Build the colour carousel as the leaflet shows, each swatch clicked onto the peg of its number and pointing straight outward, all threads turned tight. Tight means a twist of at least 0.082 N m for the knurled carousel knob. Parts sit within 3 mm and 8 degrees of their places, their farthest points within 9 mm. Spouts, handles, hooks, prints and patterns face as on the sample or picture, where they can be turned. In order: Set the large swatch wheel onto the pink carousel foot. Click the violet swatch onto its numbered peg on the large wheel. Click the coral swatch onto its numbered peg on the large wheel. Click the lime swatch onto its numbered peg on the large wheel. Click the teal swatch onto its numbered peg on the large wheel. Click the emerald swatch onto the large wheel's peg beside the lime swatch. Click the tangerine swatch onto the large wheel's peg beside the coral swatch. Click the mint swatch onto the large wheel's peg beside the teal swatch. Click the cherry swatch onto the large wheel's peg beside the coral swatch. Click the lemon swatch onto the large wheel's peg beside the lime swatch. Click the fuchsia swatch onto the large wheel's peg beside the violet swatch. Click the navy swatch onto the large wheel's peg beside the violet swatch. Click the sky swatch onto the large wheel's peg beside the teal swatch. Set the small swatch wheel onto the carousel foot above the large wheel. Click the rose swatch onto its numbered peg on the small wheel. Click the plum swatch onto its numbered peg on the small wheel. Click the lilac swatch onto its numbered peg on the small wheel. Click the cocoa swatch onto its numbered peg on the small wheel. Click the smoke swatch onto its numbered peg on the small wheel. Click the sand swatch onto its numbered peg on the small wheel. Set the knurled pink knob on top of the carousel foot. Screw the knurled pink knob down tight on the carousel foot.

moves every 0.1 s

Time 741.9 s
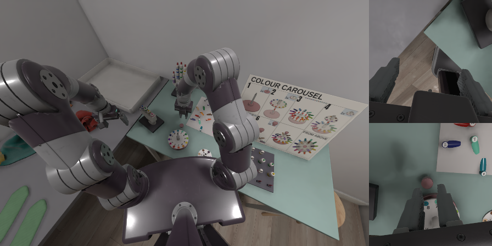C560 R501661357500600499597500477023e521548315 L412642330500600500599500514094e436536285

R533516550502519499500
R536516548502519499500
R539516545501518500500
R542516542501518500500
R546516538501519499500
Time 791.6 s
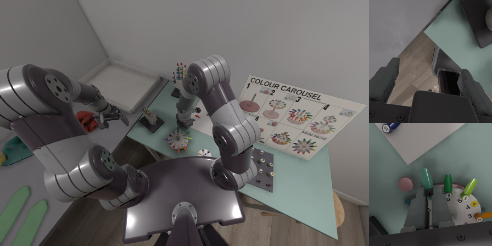C559 R500674339500600501571500430011e516552315 L412643330500600500599500514094e436538285

R488500487499469500500
R493502493500482501500
R498502497500491501500
hold
R501500499
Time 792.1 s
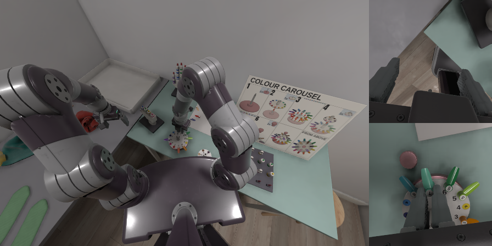C559 R496675336500600500590500457011e513552313 L412643330500600500599500514094e436538285

hold
hold
R501499499
R501500499500501500500
R501502499500503500500
R501505499500504500500
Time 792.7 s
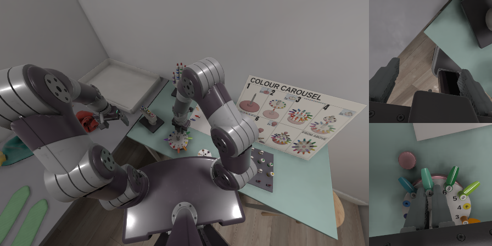C559 R496675336500600500589500454011e513553313 L412643330500600500599500514094e436538285

R501507499500503500500
R501507499
R501506500
R501505500
R501503499
